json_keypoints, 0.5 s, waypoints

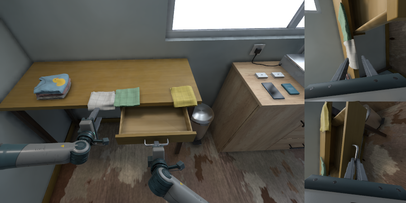R 466 -42 766, 80 -1 -60, -60 0 -80, 10. L 618 264 842, 94 0 -34, -34 0 -94, 51. Base. Head -3 49. Camera 132 -2 1489, 66 -3 -75, -5 -100 0
{"right": {"points": [369.8, -40.7, 838.3, 474.5, -41.6, 777.8, 456.5, -41.7, 754.0]}, "left": {"points": [505.2, 264.1, 882.6, 606.1, 264.1, 808.6, 630.1, 263.9, 875.3]}, "base": [0.0, 0.0, 0.000], "head": [-0.050, 0.851]}

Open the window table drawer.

{"right": {"points": [355.2, -40.6, 838.9, 456.7, -41.2, 774.0, 444.5, -41.3, 758.1]}, "base": [-0.1, 0.0, 0.000]}
